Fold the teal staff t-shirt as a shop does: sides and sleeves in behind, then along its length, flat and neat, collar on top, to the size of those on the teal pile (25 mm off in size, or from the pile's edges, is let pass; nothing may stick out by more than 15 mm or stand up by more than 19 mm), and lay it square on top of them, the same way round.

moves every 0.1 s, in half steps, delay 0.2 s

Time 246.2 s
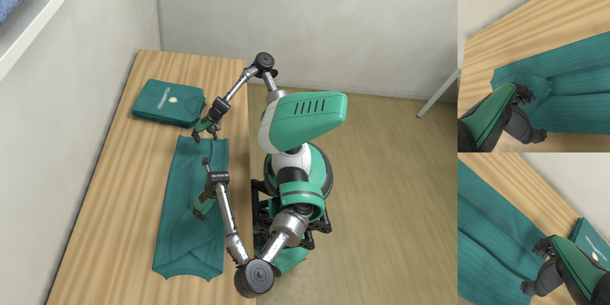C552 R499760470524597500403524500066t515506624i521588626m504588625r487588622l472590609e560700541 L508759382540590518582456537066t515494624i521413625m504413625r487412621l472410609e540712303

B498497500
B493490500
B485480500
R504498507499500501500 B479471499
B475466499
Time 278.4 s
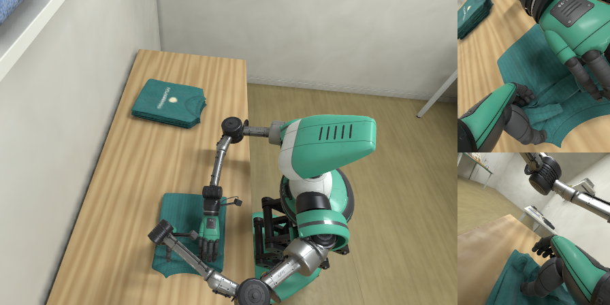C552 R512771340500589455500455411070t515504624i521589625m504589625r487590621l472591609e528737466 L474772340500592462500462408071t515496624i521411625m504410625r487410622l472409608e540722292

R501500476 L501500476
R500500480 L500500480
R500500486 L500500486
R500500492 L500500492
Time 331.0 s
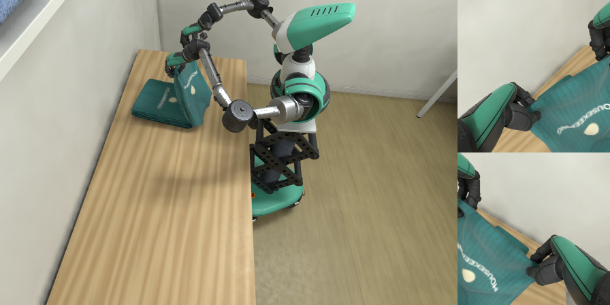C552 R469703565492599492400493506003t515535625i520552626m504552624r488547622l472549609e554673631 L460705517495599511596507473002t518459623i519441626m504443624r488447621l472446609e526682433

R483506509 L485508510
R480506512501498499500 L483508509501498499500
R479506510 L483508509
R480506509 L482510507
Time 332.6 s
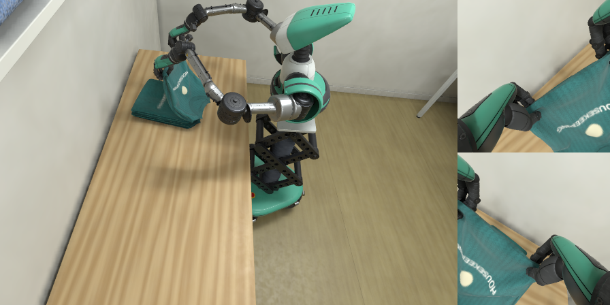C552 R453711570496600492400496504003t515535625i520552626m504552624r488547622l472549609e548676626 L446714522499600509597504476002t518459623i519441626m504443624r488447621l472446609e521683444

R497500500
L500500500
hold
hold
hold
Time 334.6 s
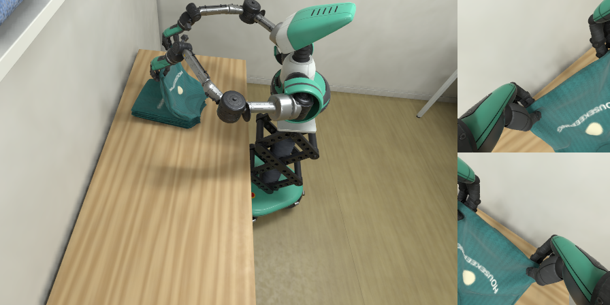C552 R446710569497600491400497497003t515534625i520552626m504552624r488547622l472549609e543676621 L443715521498600509598504482002t518459623i519441626m504443624r488447621l472446609e520683446

hold
hold
hold
hold
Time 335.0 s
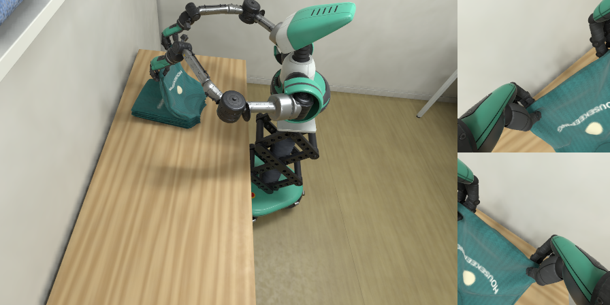C552 R446710569497600491400497497003t515535625i520552626m504552624r488547622l472549609e543676621 L442714521498600509598504483002t518459623i519441626m504443624r488447621l472446609e520683446

hold
L500498500
R501498501
L500498500
hold
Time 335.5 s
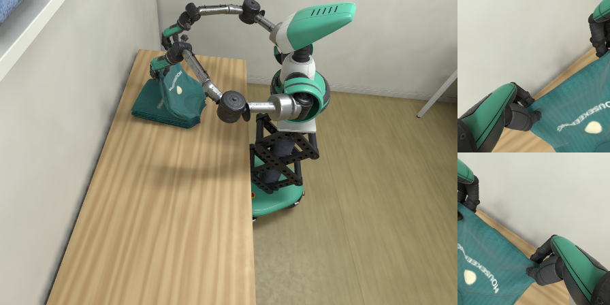C552 R446710569497600491400497497003t515534625i520552626m504552624r488547622l472549609e543676621 L442715521498600509598504483002t518459623i519441626m504443624r488447621l472446609e520683446

R500498500
R500500500 L500500500
R497504500 L497502500
R494510500 L494508500
R490518502 L489516500
R486524503 L484522502
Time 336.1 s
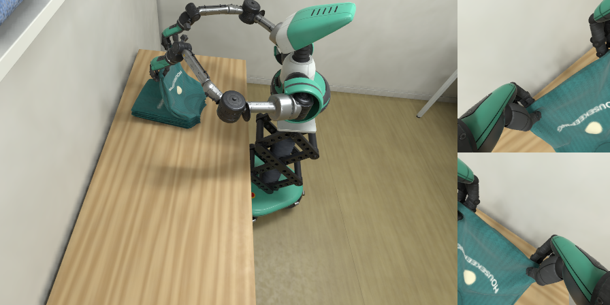C552 R446711569497600491400497497003t515535625i520552626m504552624r488547622l472549609e543677621 L442715521498600509598504483002t518459623i519441626m504443624r488447621l472446609e520683446

R483528503500500503500 L482526502
R482530502 L480528503500500503500
R482530502 L479528502
R482530502 L480528500
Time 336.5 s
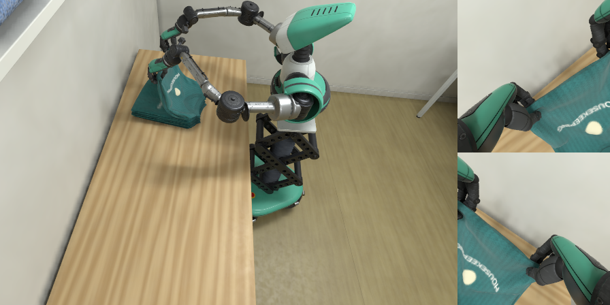C552 R443715570496600491400496497003t515535625i520552626m504552624r488547622l472549609e542679620 L439719521498600509598504483002t518459623i519441626m504443624r488447621l472446609e520685448

R482530502 L482528502501502501500
R482532502500502503500 L480530503
R480530503e493508490 L479530502
R482532505 L479528502
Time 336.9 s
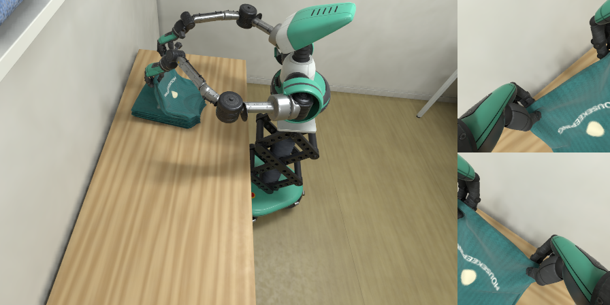C552 R439721570496600491400496497003t515535625i520552626m504552624r488547622l472549609e540682618 L435724522497600509598505482002t518459623i519441626m504443624r488447621l472446609e519688450

R482528505 L480528503500500503500
R482530502 L480530503
R480530503500502503500 L480530503
R482530502 L482526502
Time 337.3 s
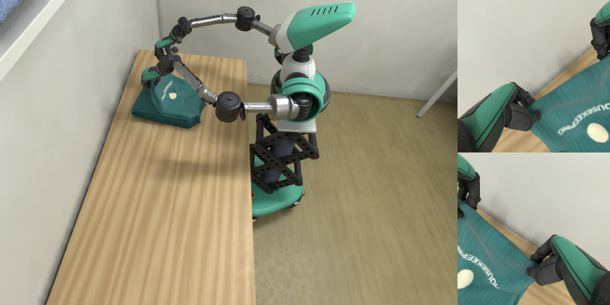C552 R434729571495599491400495498003t515535625i520552626m504552624r488547622l472549609e538684615 L430732522496599510598506482002t518459623i519441626m504443624r488447621l472446609e518691454

R485528505 L482524502500502503500
R489522503 L487518502
R492512500 L492512500
R496506502 L494506500
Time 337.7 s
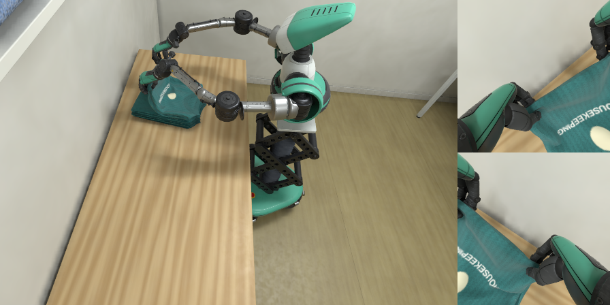C552 R431735572494599491400494499003t515535625i520552626m504552624r488547622l472549609e536688612 L426738523495599510598507481002t518459623i519441626m504443624r488447621l472446609e518694458

R499502501
hold
hold
hold
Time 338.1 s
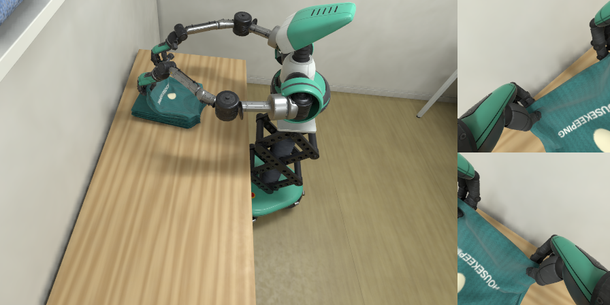C552 R429737572494599491400493499003t515535625i520552626m504552624r488547622l472549609e535689611 L425739523495599510598507481002t518459623i519441626m504443624r488447621l472446609e518695460

hold
L501498499
hold
R501496499e500500506 L500496500e496500496
Re499506507 Le494504494
R501500501e499514510 L501498499e493512490
Re499514510 Le493514490
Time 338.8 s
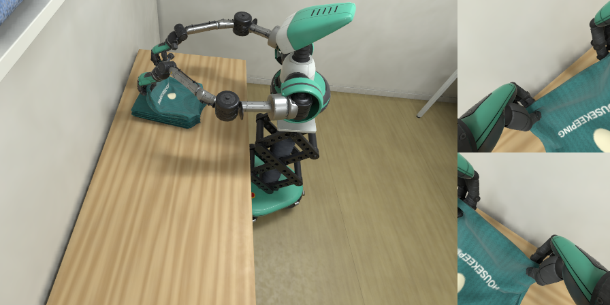C552 R429737572494599491400493499003t515535625i520552626m504552624r488547622l472549609e535689611 L425739523495599510598507481002t518459623i519441626m504443624r488447621l472446609e517695459

Re496518510 Le491518492
R501494499e495520511 L501494501e490520490
Re495524511 L500494500e488524489
Re493528513 Le487528490
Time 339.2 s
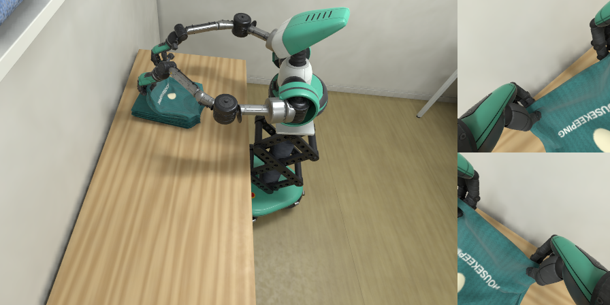C552 R429737572493599491400493498003t515535625i520552626m504552624r488547622l472549609e534692613 L425739523495599510598507481002t518459623i519441626m504443624r488447621l472446609e516698457

Re495528511 Le487528490
R500496500e493530510 Le487528490
R500496500e492530509 Le486528492
Re490532510 L503496500e486530492
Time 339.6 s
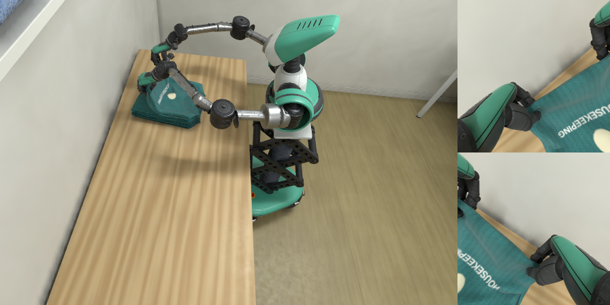C552 R429737572493599491400493499003t515535625i520552626m504552624r488547622l472549609e533698616 L425739523494599510598507481002t518459623i519441626m504443624r488447621l472446609e513704455

Re490534510 Le484532493
Re489536509 Le483534495
Re487536507 Le484534496
R500498500e489534506 Le484532499
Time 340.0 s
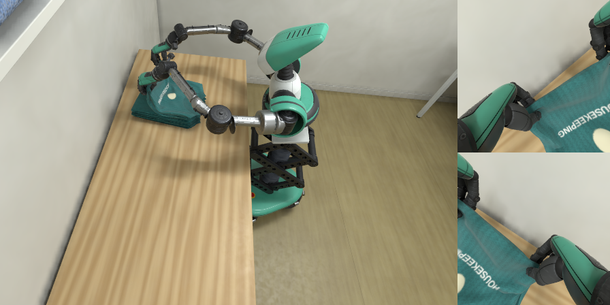C552 R429737572493599491400493498003t515535625i520552626m504552624r488547622l472549609e531704618 L425739523494599510598507481002t518459623i519441626m504443624r488447621l472446609e510710453

Re489530503 L500498500e487528499
Re489528503 Le487526499
R500500500e490526502 Le489524500
Re490524502 L501502499e489522500
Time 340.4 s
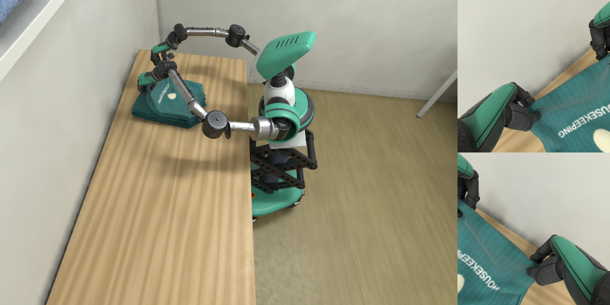C552 R429737572493599491400493498003t515535625i520552626m504552624r488547622l472549609e529712619 L425739523494599510598507481002t518459623i519441626m504443624r488447621l472446609e507717453

Le493516499
R500502500 L503504500
R500500500e497510500 Le496510502
hold
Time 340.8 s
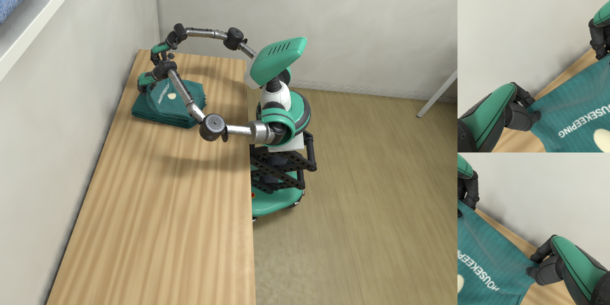C552 R429737572494599491400493498003t515535625i520552626m504552624r488547622l472549609e527716619 L425739523495599510598507481002t518459623i519441626m504443624r488447621l472446609e505721452

hold
hold
hold
hold
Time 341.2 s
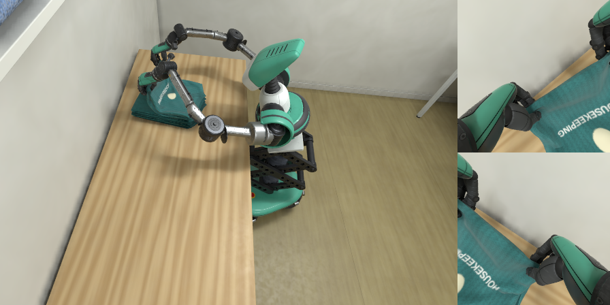C552 R429737572493599491400493498003t515535625i520552626m504552624r488547622l472549609e527717619 L425739523494599510598507481002t518459623i519441626m504443624r488447621l472446609e504722453

hold
R499504499 L497504500
R496508499 L494508500500500497500
R492516500 L492516500498500496500
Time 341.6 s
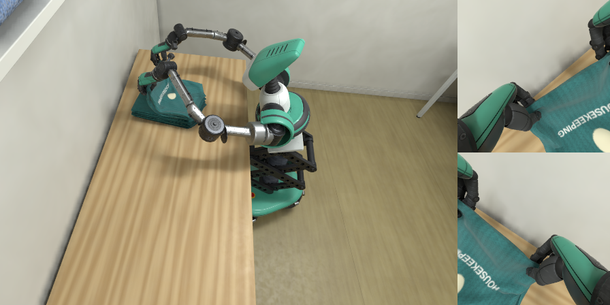C552 R429737572494599491400493498003t515535625i520552626m504552624r488547622l472549609e526717619 L425739523494599510598507481002t518459623i519441626m504443624r488447621l472446609e504723453

R487522502500502497500 L487520502500500494500
R484526502500502494500 L484526502500500494500
R483528500501500493500 L483528500498500493500
R483530500501500493500 L483530500498500493500
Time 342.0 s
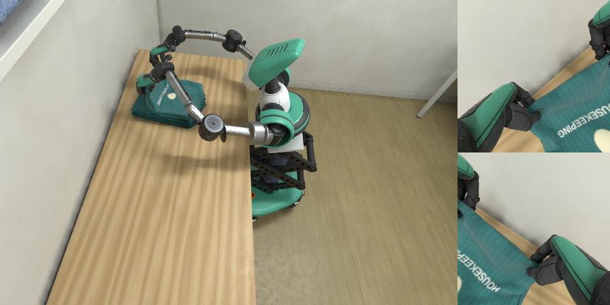C552 R427740572495599491400495499003t515535625i520552626m504552624r488547622l472549609e525719618 L423742523498600510598504481002t518459623i519441626m504443624r488447621l472446609e504723455

R483528503500500492500 L483528500498500493500
R484528502500500492500 L484528502498500493500
R487528502501500493500 L484526502498500493500
R487526502501502493500 L487526502498500493500
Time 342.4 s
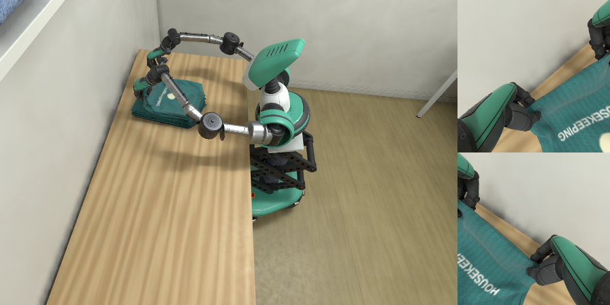C552 R424746572501600491400501498003t515535625i520552626m504552624r488547622l472549609e522721614 L419749524503600508598499481002t518459623i519441626m504443624r488447621l472446609e503725459

R489524503500502492500 L489526503498500493500
R487526502500500492500 L489526503497500492500
R489526503500500492500 L489524503498500490500
R489524503500500492500 L490522502498500490500
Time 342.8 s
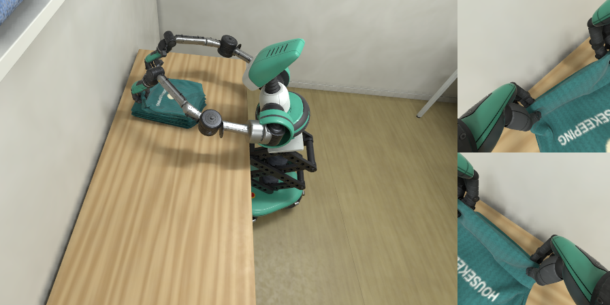C552 R421752572507599491400507499003t515534625i520552626m504552624r488547622l472549609e519722610 L417754524509599507598493481002t518459623i519441626m504443624r488447621l472446609e502727465

R490522502501500490500 L492522500497500492500
R493520502503500491500 L493520502498500493500
R494516500501500493500 L494518500498500493500
R496512502 L497514500
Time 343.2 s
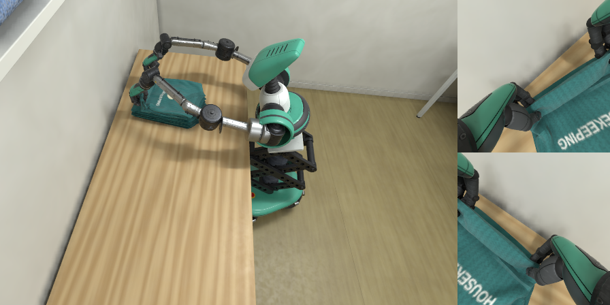C552 R419757573514599491401514499003t515534625i520552626m504552624r488547622l472549609e516724604 L415759524515599506597486481002t518459623i519441626m504443624r488447621l472446609e502727473

R499506501500500497500 L499508501498500496500
hold
R500502500
hold
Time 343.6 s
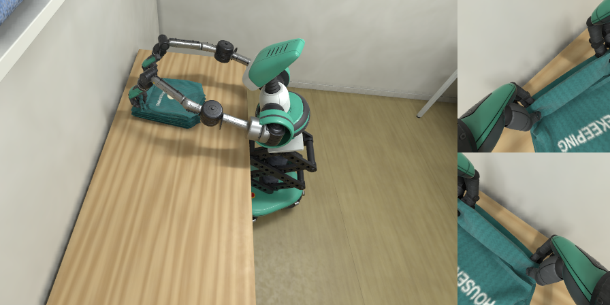C552 R419759573517598492401517499003t515534625i520552626m504552624r488547622l472549609e515725600 L414761524519598505597483481002t518459623i519441626m504443624r488447621l472446609e503726479

hold
hold
R499500501 L499500501500500503500
R499500501500502503500 L497500500
R496500502 L494500500502500504500
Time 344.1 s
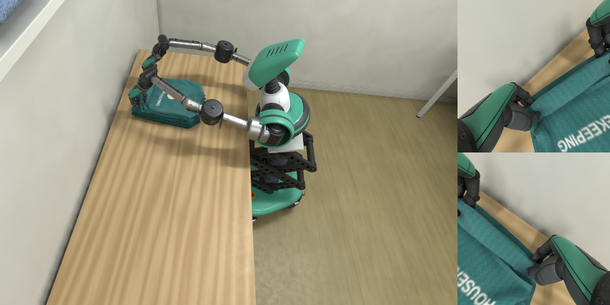C552 R419760573517598492401517499003t515534625i520552626m504552624r488547622l472549609e515725600 L414761524519598505596482481002t518459623i519441625m504443624r488447621l472446609e503726480

R494500503500500506500 L493500502502500504500
R493500502500500506500 L492500500500500506500
R493500502500500506500 L492500500502500507500
R493500502500500506500 L492500500502500507500
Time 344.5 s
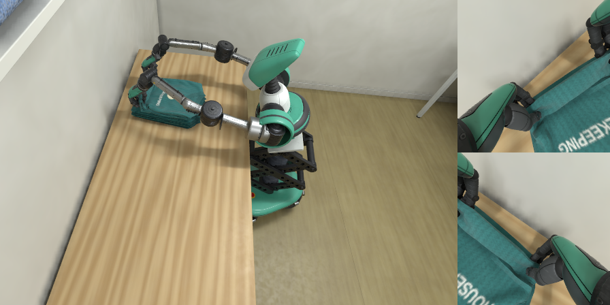C552 R418760573515599492401515499003t515534625i520552626m504552624r488547622l472549609e515725600 L413761525516598506597485481002t518459623i519441626m504443624r488447621l472446609e503727479

R493500502500500506500 L490500502
R493500502500502506500 L493500502502500504500
L496498502502500504500
R500500500500500503500
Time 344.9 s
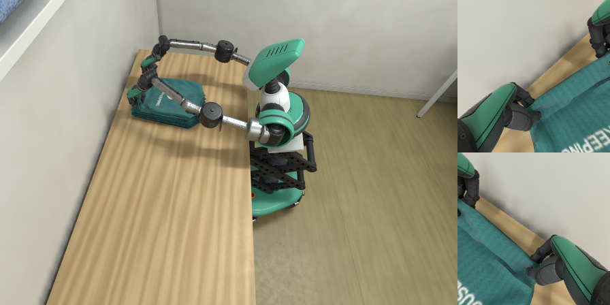C552 R416760573511599492401511499003t515535625i520552626m504552624r488547622l472549609e515726601 L411761525512599506597489480002t518459623i519441626m504443624r488447621l472446609e503727478

R500500500
hold
hold
L500500500
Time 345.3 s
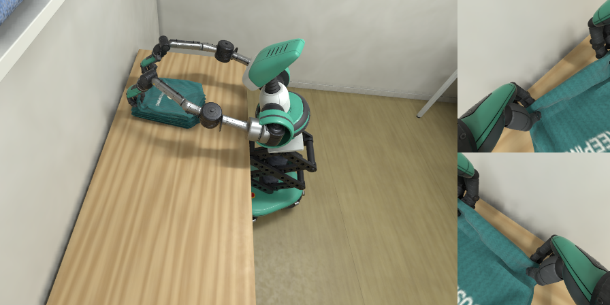C552 R415760573508599492400508500003t515535625i520552626m504552624r488547622l472549609e516726602 L410761525511599507598491480002t518459623i519441626m504443624r488447621l472446609e502728477

hold
hold
R503500500
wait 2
R500500500
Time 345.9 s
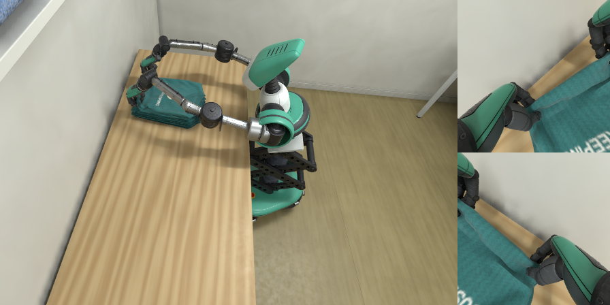C552 R415760573508599492400508500003t515535625i520552626m504552624r488547622l472549609e516726603 L410761525511599507598491480002t518459623i519441626m504443624r488447621l472446609e502728477

hold
Rt503529488i500483493m500495497r500499499l500501501 L499500501t500478490i501516494l500499500
R497498500500500503500t502517494i501493497m500500499r499505500l499506501 L496498502500500503500t498489496i501509497m500501500r500497500l500496500
R494498500499500504500t501505498i502505500m500505500r499511501l500510501 L496498502500500506500t497504500i501500499m500496501r500492500l500492500
R494498500500500506500t501496500i503513501m500510501r500514500l500513500 L494498500500500506500t496510501i500496500m500494501r500491500l500492500
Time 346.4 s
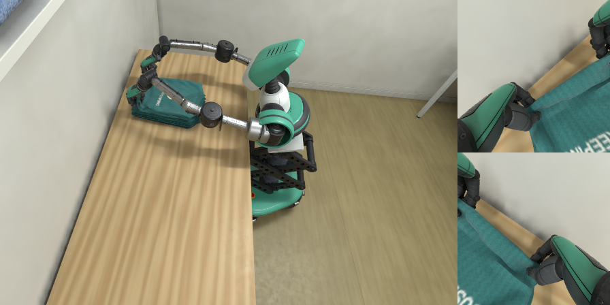C552 R415760573508599492400508500003t514535625i517553626m504552624r488548622l472550609e516726603 L410761525511599507598491480002t519459624i520441626m504443624r488447621l472445609e503728478

R494498500500500506500t500499500i501505499m500505501r500508499l502506499 L494498500502500504500i501497500l500493500
R494496500500500506500t499493500i501508497m500508500r500508499l501506499 L496496502502500504500t497511500i501494500m500494500r500493500l500493500
R494496500t499497500i501502498m500503500r500503500l500505500 L496498502502500504500t498506500i500497500m500497500r500496500l500496500
R496496499500500506500t500492500i500507500m500507500r500507500l500509500 L496498502502500504500t500506500i500495500m500495500r500494500l500494500
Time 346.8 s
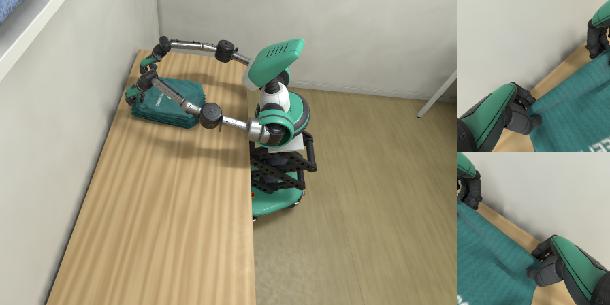C552 R414760574504600491400504500013t515533624i521562626m504561625r487561621l473561609e516726603 L409761525507599507598495480016t515468624i521437626m504437625r488438621l472436609e502728477

R496498499500500506500t500496500i500502501m500503500r500504500l500506500 L494498500502500504500t501502500
R496498499500500506500t500493500i500506501m500506500r500507500l500508500e503494506 L494498500502500507500t501504500i500495500m500495500r500495500l500494500
R494498500t500496500i500503500r500504500l500504500 L496498502
R494496500499500504500t500494500i500506500m500506500r500506500l500506500 L496498502502500504500t500505500i500495500m500495500r500495500l500495500
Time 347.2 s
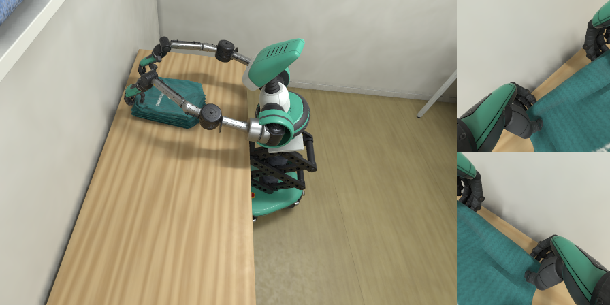C552 R413759573501600491400501500026t515527624i521567625m504567625r487568621l473569609e516727604 L408761526504600508598498480028t515475624i521432626m504432625r488431621l472429609e502728476

R494498500500500506500t500497500i500503500m500503500r500503500l500503500 L494496503502500504500
R496498502500500506500t500494500i500506500m500505500r500506500l500506500 L494496500500500506500t500506500i500494500m500494500r500494500l500495500
R497498500500500506500t500496500i500504500r500504500l500503500 L494496500500500506500t500504500i500497500m500496500r500497500l500497500
R496498499t500494500i500506500m500506500r500506500l500506500 L494498500502500504500t500506500i500495500m500495500r500495500l500495500
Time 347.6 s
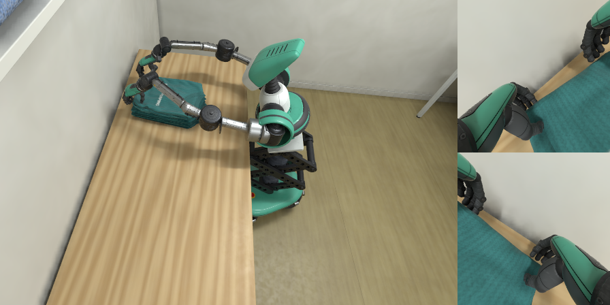C552 R411759573497600491400497500037t515521624i521573625m504573625r487574621l472576609e516726604 L406760526500600509598502480038t515479624i521427626m504427625r488426621l472424609e502729474

R494498497500500506500i500503500m500503500r500503500l500503500 L496498502502500504500t500503500
R494498500t500494500i500505500m500505500r500505500l500505500 L496498502500500506500t500506500i500494500m500495500r500494500l500495500
R496498502500500503500m500504500 L496498502500500506500t500504500
R497498500500500503500l500503500
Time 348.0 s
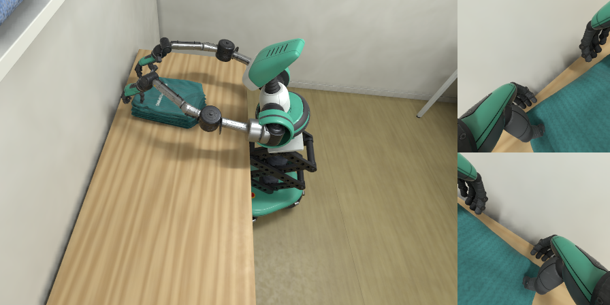C552 R410758573494599491400494500049t515515624i521579625m504579625r487579621l472581609e516726605 L405760526497599510598505480049t515485624i521421626m504421625r488421621l472418609e502730474

L500498500
hold
hold
R503496500 L501496499
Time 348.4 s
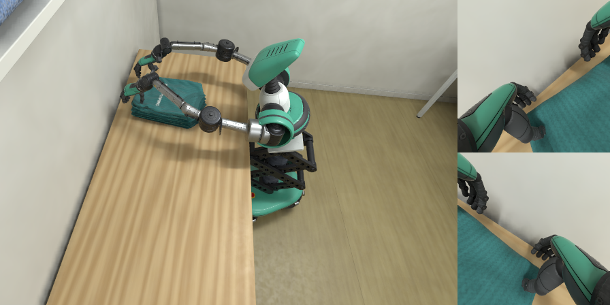C552 R409758573493599491400493500056t515511624i521582625m504582625r487582621l472585609e517726605 L404760526495599510598507480056t515488624i521418626m504418625r488417621l472415609e502730473

R503494500 L500494500
R500490500 L501490501
R500486500 L501486501
R501480499 L501480499
R501474499 L501476499
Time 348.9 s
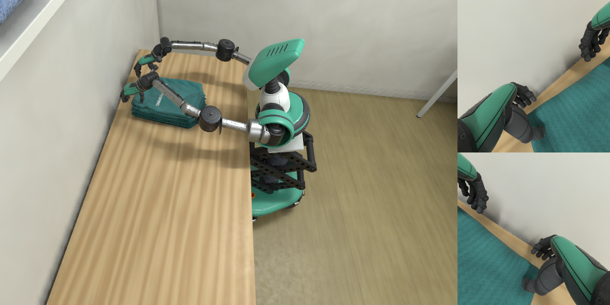C552 R409757573493599491400493500056t515511624i521582625m504582625r487582621l472585609e517726605 L404759526495599510598507480056t515488624i521418626m504418625r488417621l472415609e502729473

R500468500 L503470500
R501466501t500499500i500501500m500501500r500501500l500501500 L503466500t500501500i500499500m500499500r500499500l500499500
R509464503 L506462497
R518464504t500498500i500502500m500502500r500502500l500502500 L513462493t500502500i500498500m500498500r500498500l500498500e502480483
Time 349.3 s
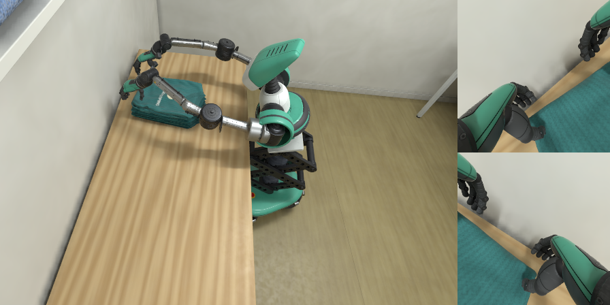C552 R409752573493599491400493500056t515511624i521582625m504582625r487582621l472585609e516724604 L405754526495599510598507480056t515489624i521418626m504418625r488417621l472415609e502727475

R533460509501502501500t500497500i500504500m500503500r500503500l501502500 L527460484499500501500t500503500i500497500m500497500r500497500l501497500e502484446
R548458513503504503500i500503500m500502500 L540458475499500504500i500498500r500498500
R563460516503504503500t500495500i500504500m500504500r500505500l501501500e541478564 L552458469499500504500t500505500i500496500m500495500r500496500
R571462515503504503500t500497500i500502500m500502500r500502500l500502500e548478565 L557458466497500503500t500503500i500498500m500498500r500498500l500499500
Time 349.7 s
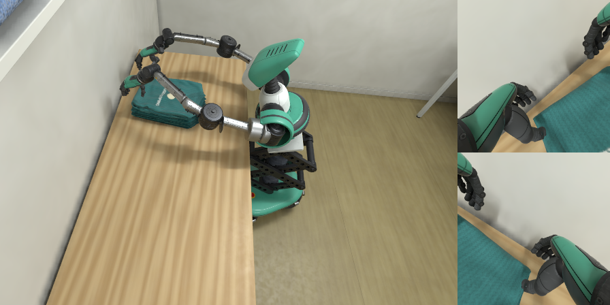C552 R414744575492599492400492501061t515509624i521585625m504585625r487585621l472588609e518721607 L408746524494599509598508480061t515491624i521415626m504415625r488414621l472412609e503723471

R571464515t500497500i500503500m500503500r500503500 L560462466497500503500t500503500i500497500m501497500r500497500l500497499
R571466513503502500500l500503499 L559466468497502503500t500502500
R568470510503504500500 L557468469m500498500
R568470507 L557468469497500500500
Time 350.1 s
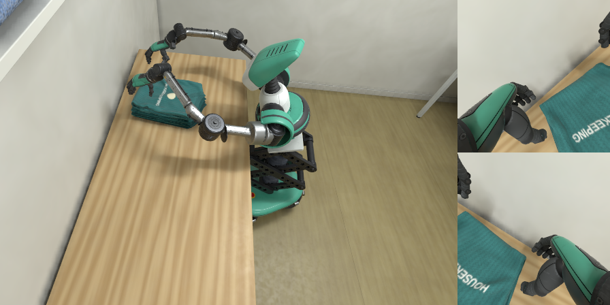C552 R428736578489599495401489503068t514505624i522588625m504588625r487589621l473590609e527717620 L420738518490599507597511480068t515495624i521412626m504412625r488411621l473410609e504722454

R568472507503502500500 L559470470
R572472508503502500500e540490533 L562470470499502501500
R574474507503504500500e542490532 L563472469499502501500
R575472505e545492532 L566472466
